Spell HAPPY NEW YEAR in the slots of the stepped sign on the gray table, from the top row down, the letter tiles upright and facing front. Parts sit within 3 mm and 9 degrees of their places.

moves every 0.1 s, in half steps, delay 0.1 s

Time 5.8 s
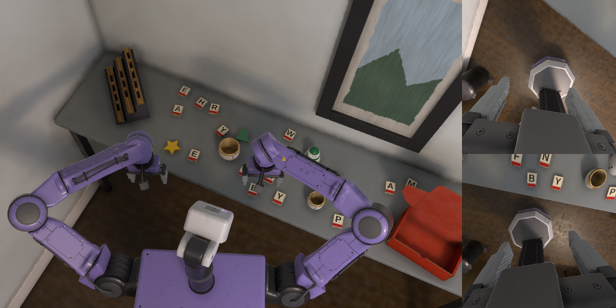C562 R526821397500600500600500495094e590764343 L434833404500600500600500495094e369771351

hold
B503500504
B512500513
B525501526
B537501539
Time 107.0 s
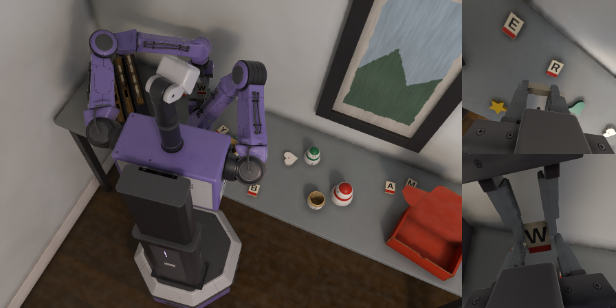C562 R473866520499534594600500501050e515775467 L473861521500600498600500501035e394784503

R500498498500500500504 L500498498
R499494494 L500490498
R501486486500502500500 L498478500500502500500
R501472472494504503500 L482458502502510498500
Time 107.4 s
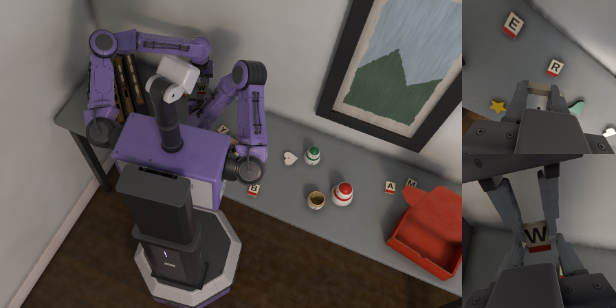C562 R473866519499534594600500501054e515774467 L473860521500600498600500501035e394783503

R504458459486508505500 L460442502506522495500
R514438456477514508500 L430434503508532495500e412488480
R522424460467518511500e610456451 L406438503509540493500e387500475
R535416471461522514500e633462441 L390444506509544493500e372512468
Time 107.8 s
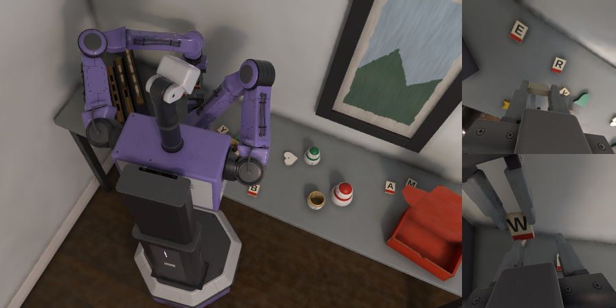C562 R474858513503542591600503495054e520769463 L465851521502600502599498488035e386780501

R548418479457524516500 L382450507509546493500e367520456
R563436482458524518500 L380458505510546495500e368532448
R572462477458522518500 L376464506512546495500e372544440
R565504466458522518500 L374470506512546495500e377554433
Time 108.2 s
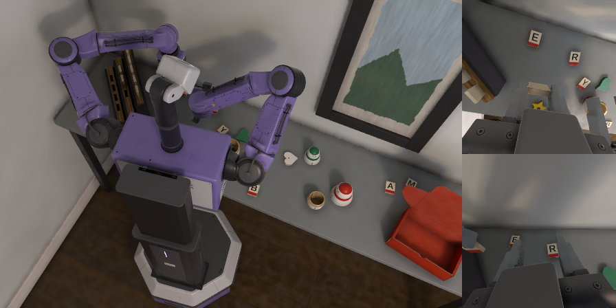C562 R482846509509563577598509481054e542764453 L446842522508599506593495462035e364783494

R552542457457522516500 L372476506511546493500
R534570453457524516500 L370486508509546493500
R522584452457524516500 L368498509509546493500
R512588453457524516500 L370510506510546495500
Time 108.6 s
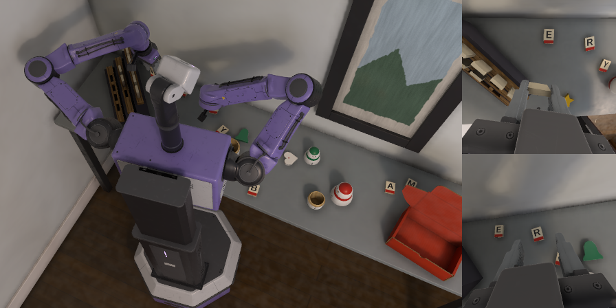C562 R491852502511581558593512466054e555768448 L425839523515598510579494439035e344793482

R507590451457524516500 L374524506510546495500
R504592453457524514500 L384546505512546495500
R502592456457524516500 L394566506511546493500
R498594462457524516500 L412590504511546493500
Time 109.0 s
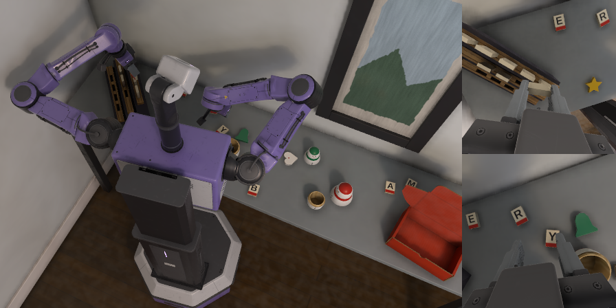C562 R492868494510593535586510450054e558776453 L405843524522597511560496420035e332807466

R497594466459522516500 L432604502509546493500
R497590472459522516500 L458608502510542495500
R498580478463520516500 L476600500510536495500
R499560488471516511500 L490578501506524497500
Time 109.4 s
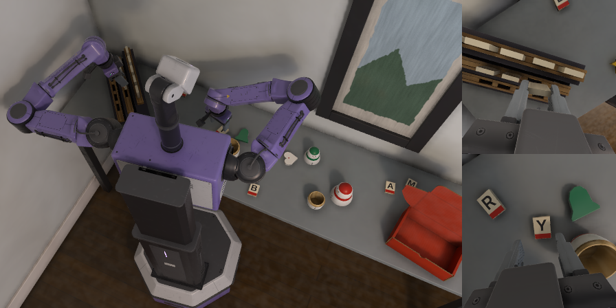C562 R491883489504599511578504438054e559788459 L394860525529595510537498407035e327817454

R501542494483510508500 L496554498
R500522498 L498528498502504500500
L500512498
hold
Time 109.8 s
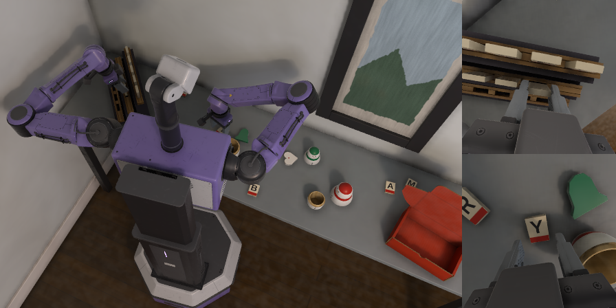C562 R491890488500600500574500433054e560795461 L393869525531595510530500405035e327819452

hold
hold
R502512500 L500502502500502500500
R502524502498500498500 L500506504
R502534500 L500510504
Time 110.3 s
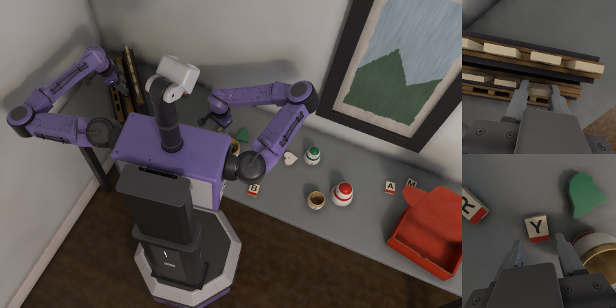C562 R491890488500600500574500433054e560795461 L393869525531595510530500405035e327819451

R500536502 L500516502
R500530500 L500518500
R500522500 L500520500
R500512500 L500518500
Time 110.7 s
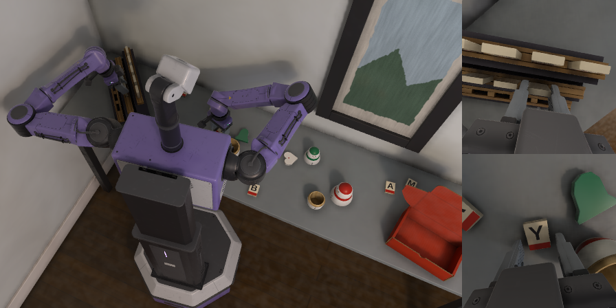C562 R492896488501600499574499433054e559798463 L393871525531595510529500404035e327819452

L500516502
hold
L500504500500500500500
L500500500
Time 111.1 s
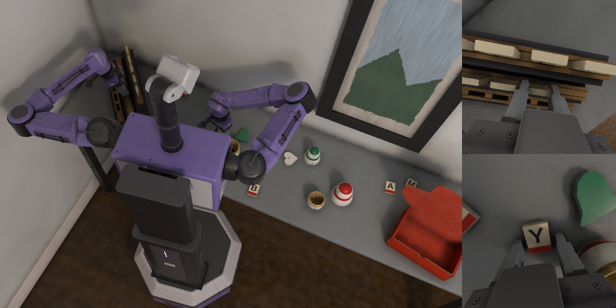C562 R492898488501600499574499433054e559799463 L393874525531595510529500404035e327819452

hold
hold
R500500500500500500460 L500500500500500500510
R500500500500500500460 L500500500500500500507
R500500500500500500460
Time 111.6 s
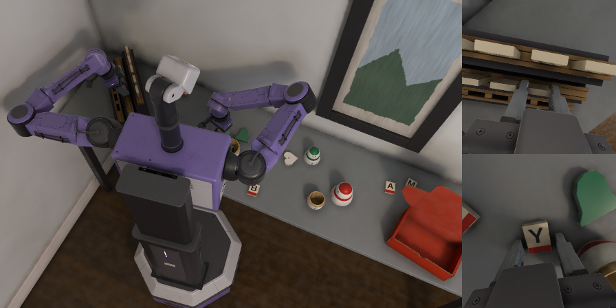C562 R492898488501600499574499433054e559799463 L393874525531595509529500404036e327819452

R500500500500500500490
R500498500500500500490 L500496500
R500492500500500500490 L500490500
R500482500502498500500 L498476498498498500500
R498470502508494499500 L498462498498492502500
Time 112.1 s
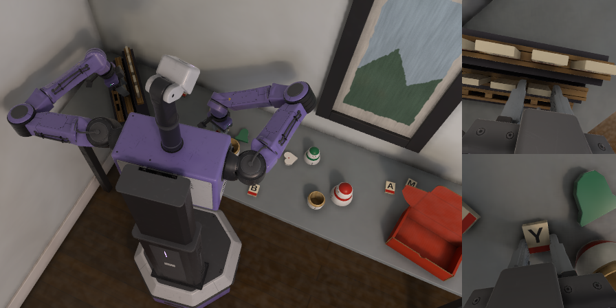C562 R491898488501600499574499433035e559799463 L393874525531595509529500404042e327819452

R491460507516490496500 L500444498494482505500
R481456514526482494500 L508434497489472507500
R470456521533476491500e474464506 L518428496485462507510
R462460526537474490500 L530430495483458508500
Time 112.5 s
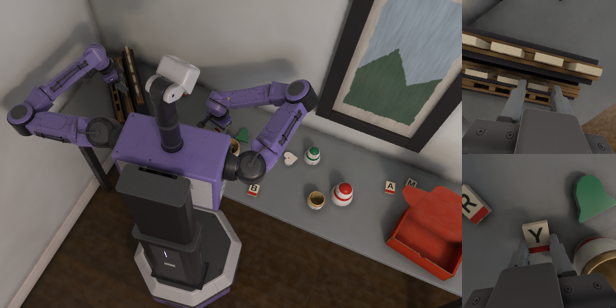C562 R490892489502600507578503437035e558794463 L393865525529595509537498407042e327818453

R458462528539472492500 L544436494483456510500
R457464530539472492500 L556444493483454510500
R456466528539472492500 L564454492483454510500
R457468530539474490500 L569462491483454510500
